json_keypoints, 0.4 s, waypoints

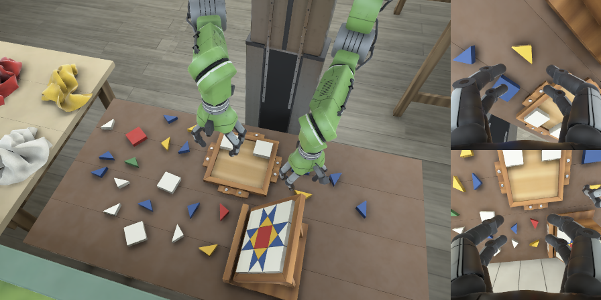R 386 -45 239, 0 0 -100, 0 100 0, 64, tips 18 -40 147, 18 40 146, -18 40 146, -18 -40 146. L 323 180 78, 0 0 -100, 70 -72 0, 60, tips 18 38 146, 18 -38 146, -18 -38 146, -18 38 147. Base. Camera 794 169 914, -49 -24 -84, -38 93 -4
{"right": {"points": [387.0, -45.2, 358.7, 386.5, -87.6, 238.7, 386.5, -3.1, 238.6], "thumb": [18.4, -40.4, 146.8], "index": [18.4, 40.1, 146.4], "middle": [-18.4, 40.1, 146.4], "ring": [-18.4, -40.1, 146.4]}, "left": {"points": [323.2, 179.9, 197.6, 350.9, 151.4, 77.6, 295.6, 208.7, 77.6], "thumb": [18.4, 37.8, 146.4], "index": [18.4, -37.8, 146.2], "middle": [-18.4, -37.9, 146.3], "ring": [-18.4, 38.0, 146.8]}, "base": [0.0, 0.0, 0.000]}

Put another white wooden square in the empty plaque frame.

{"right": {"points": [385.5, -44.9, 359.2, 385.4, -87.0, 239.2, 385.4, -2.8, 239.2], "thumb": [18.4, -40.3, 146.7], "index": [18.4, 40.0, 146.4], "middle": [-18.4, 40.0, 146.4], "ring": [-18.4, -40.0, 146.4]}, "left": {"points": [322.2, 179.9, 197.9, 350.1, 151.7, 77.9, 294.8, 208.9, 77.9], "thumb": [18.4, 37.9, 146.4], "index": [18.4, -38.2, 146.3], "ring": [-18.4, 37.9, 147.0]}, "base": [29.7, 8.1, 0.093]}
